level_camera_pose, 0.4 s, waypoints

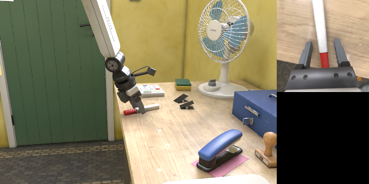R 1 335 862, 40 90 16, 48 -5 -88, 44. Camera 352, 0 30 95, 100 0 0
R500584465540590516548495412044

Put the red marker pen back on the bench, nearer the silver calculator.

R500579465540590517548495413044
